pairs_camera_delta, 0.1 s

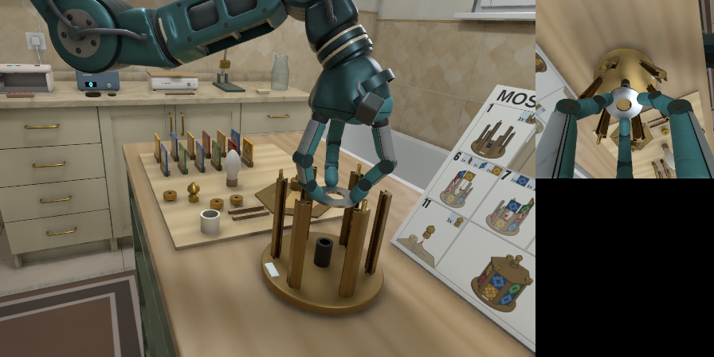R 89 9 464, -7 92 39, -86 -26 45, 41, tips 0 -28 152, 26 15 152, -25 15 152. Base. Camera 324, 7 -92 -39

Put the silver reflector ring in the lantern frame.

position x=-2 y=+31 z=+13 rotation rx=-0.1 ry=+0.0 rz=-0.2 grip=-15 thumb thumb_x=+0 thumb_y=+20 thumb_z=-9 index index_x=-26 index_y=-15 index_z=-14 middle middle_x=+26 middle_y=-15 middle_z=-14 | base forward=+0 left=+0 turn_left=+0.0
